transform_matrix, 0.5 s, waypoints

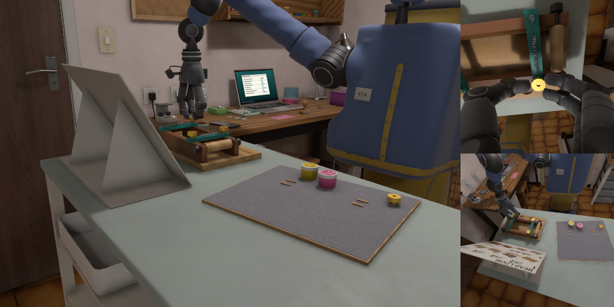R 634 -359 91, 0 0 -100, -23 -97 0, 21, tips 0 -23 159, 15 21 161, -15 21 160. Base. Camera 1281 591 319, -62 -73 -29, -76 64 0
matrix: 0.974 -0.225 0.002 0.634 -0.225 -0.974 0.001 -0.359 0.002 -0.002 -1.000 0.091; gripper: 0.021; thumb: 0.000 -0.023 0.159; index: 0.015 0.021 0.161; middle: -0.015 0.021 0.160
base: 0.000 0.000 0.000

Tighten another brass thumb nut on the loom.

matrix: 0.812 0.584 0.004 0.631 0.584 -0.812 0.003 -0.359 0.005 0.000 -1.000 0.091; gripper: 0.013; thumb: 0.000 -0.018 0.159; index: 0.015 0.016 0.161; middle: -0.015 0.016 0.160
